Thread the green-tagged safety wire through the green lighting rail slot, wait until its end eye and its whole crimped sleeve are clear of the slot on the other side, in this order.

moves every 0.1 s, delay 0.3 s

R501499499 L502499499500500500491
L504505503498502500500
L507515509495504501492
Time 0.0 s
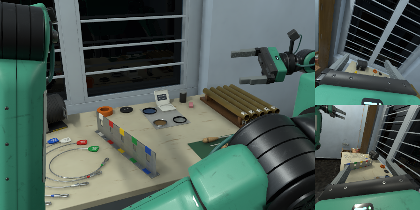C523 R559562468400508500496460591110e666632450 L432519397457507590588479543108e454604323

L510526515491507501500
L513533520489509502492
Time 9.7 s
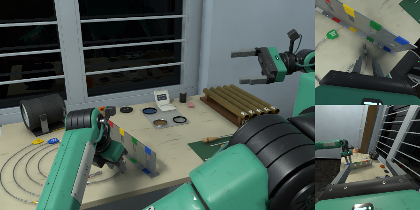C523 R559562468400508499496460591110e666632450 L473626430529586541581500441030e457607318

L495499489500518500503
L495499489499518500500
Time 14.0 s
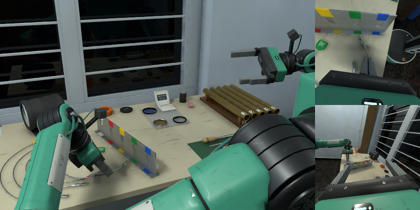C523 R559562468400508500496460591110e666632450 L468623424551583522542499409002e454604325

L492491508503515494500e494489526
L495495505501509496500e498495518
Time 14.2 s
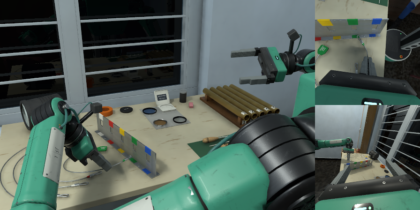C523 R559562468400508499496460591110e666632450 L467620426557580517530499405002e452601330

Le499498509
L502499499500501500500
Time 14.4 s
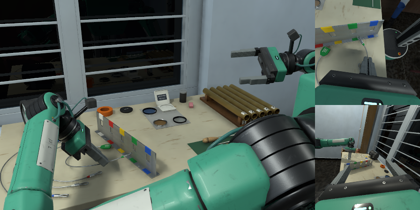C523 R559562468400508500496460591110e666632450 L464617428563577511518500402002e450598335

hold
hold
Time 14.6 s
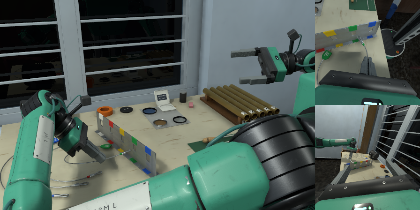C523 R559562468400508499496460592110e666632450 L463617429565576508513500401002e450598336

L501499501
L503501505e499497504
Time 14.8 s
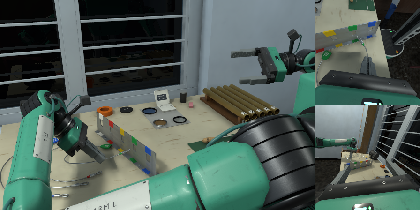C523 R559562468400508499496460591110e666632450 L464617429565576508512500401002e450598336

L505504509e498495506
L507504509e499497508
